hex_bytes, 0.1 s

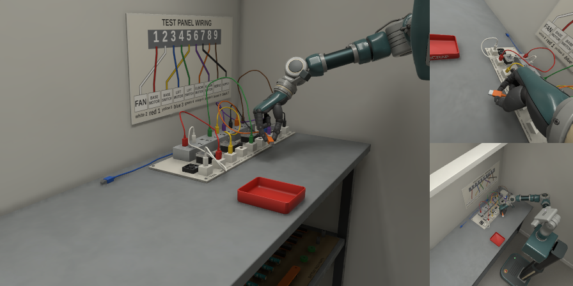R 164 322 1178, 6 97 -25, -97 1 -22, 4, tips 15 33 124, 16 58 125, 7 45 63, -10 42 57, -22 41 51. Base. Camera 399, 0 28 96, 100 -1 0

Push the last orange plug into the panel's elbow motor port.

7EA7B47AA836727706FFF800800800800800800800800800800800800800800800800800800
